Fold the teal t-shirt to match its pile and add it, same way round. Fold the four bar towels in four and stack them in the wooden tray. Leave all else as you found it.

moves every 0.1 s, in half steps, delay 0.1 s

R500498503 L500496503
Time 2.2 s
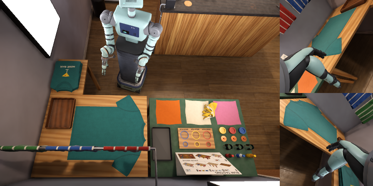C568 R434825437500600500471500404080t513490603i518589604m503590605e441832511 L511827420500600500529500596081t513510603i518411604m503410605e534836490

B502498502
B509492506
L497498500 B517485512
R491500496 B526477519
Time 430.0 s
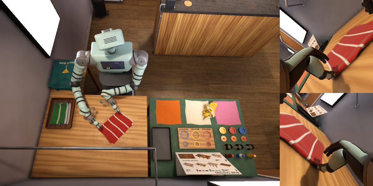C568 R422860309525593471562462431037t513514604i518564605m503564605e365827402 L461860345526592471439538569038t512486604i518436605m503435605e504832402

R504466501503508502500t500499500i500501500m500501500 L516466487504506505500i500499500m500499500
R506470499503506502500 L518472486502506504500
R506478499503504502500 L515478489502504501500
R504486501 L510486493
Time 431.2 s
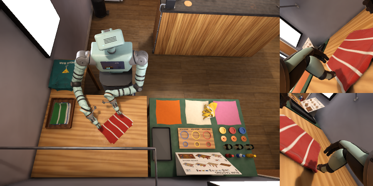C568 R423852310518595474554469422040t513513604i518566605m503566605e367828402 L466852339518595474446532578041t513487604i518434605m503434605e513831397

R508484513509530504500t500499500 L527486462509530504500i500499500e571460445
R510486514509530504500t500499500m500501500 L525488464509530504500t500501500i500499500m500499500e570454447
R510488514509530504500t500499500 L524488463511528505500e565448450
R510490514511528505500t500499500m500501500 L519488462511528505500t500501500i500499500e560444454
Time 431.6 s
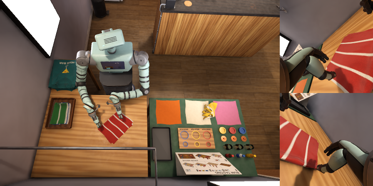C568 R425850313509597479533477409042t512512604i518567605m503567605e378833405 L472850329509597479467523591043t513488604i518433605m503433605e531820384

R510490514511528505500t500499500 L515490464511530505500t500501500
R511492513509530504500t500499500i500501500m500501500e541508495 L512492466511530505500t500501500i500499500m500499500
R511494513508530503500e529502491 L509494467510530503500
R511498513508530503500e523500489 L504496466509530501500
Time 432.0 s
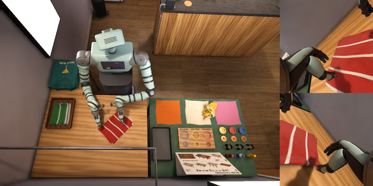C568 R426849316503599485512485402044t512511604i518568605m503568605e387835404 L474849322503599486488515598044t513489604i518432605m503432605e541808376

R512500511507530500500e523498489 L502498467506530502500
R514502512506530499500e523498492 L500500468504530501500
R515502513506530499500e524498490 L500502468506530499500
R516504512506530499500e527500490 L499506470506530499500
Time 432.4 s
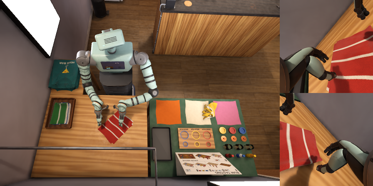C568 R429849318500599489492489401044t512511604i518568605m503568605e391835403 L474849315501599489509511599045t513489604i518432605m503432605e545802373

R519508511504532498500e530500489 L499508470506532499500
R519510511504532498500e530498489 L500508468504532501500
R522512511506530499500e533496489 L499510470504530501500
R522514511506530499500e534494490 L498512472504530498500
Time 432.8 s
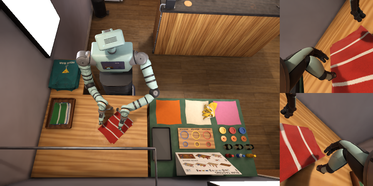C568 R433852320499600493468493406044t512511604i518568605m503568605e397835401 L474852308499600493532507594045t513489604i518432605m503432605e546796370

R524516512506530499500e534494490 L495514472504532498500
R525516510504530498500e535492488 L495516472506532499500
R526518509504532498500e538492488 L497518473506530499500
R525520510506530499500e536490487 L497518473504530498500
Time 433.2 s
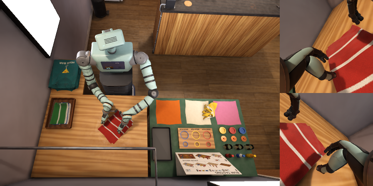C568 R438856322499600497447497415044t512511604i518568605m503568605e404834399 L473856301500600498554502584045t513489604i518432605m503432605e542792366

R521516508504524498500e530490489 L496516478503524500500
R515510506501516498500e522492493 L496508485501518498500
R507504505501508498500e511496495 L498502496
L499498502500502500500
